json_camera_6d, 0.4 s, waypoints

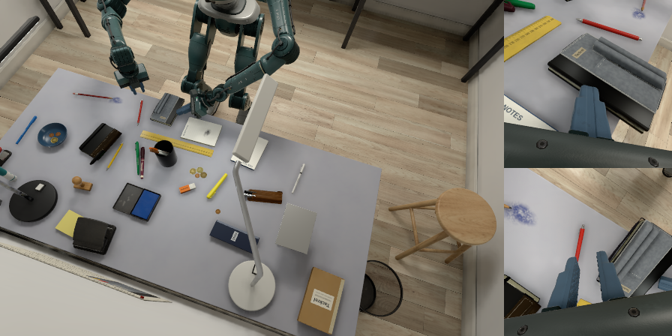R -458 -315 1224, -10 31 95, 90 -37 22, 22. L -307 -239 1293, -88 30 37, -13 -90 42, 0. Base. Camera 1111, 5 -42 -91
{"right": {"position": [-0.458, -0.315, 1.224], "rotation": [-0.420, -0.874, 0.244, 0.902, -0.373, 0.215], "gripper": 0.022}, "left": {"position": [-0.307, -0.239, 1.293], "rotation": [-0.454, -0.321, -0.831, -0.132, -0.899, 0.419], "gripper": 0.000}, "base": [0.000, 0.000, 0.000]}

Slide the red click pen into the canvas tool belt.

{"right": {"position": [-0.470, -0.318, 1.225], "rotation": [0.010, -0.961, 0.275, 0.999, 0.022, 0.041], "gripper": 0.022}, "left": {"position": [-0.307, -0.238, 1.293], "rotation": [-0.457, -0.318, -0.831, -0.129, -0.901, 0.415], "gripper": 0.000}, "base": [0.000, 0.000, 0.000]}
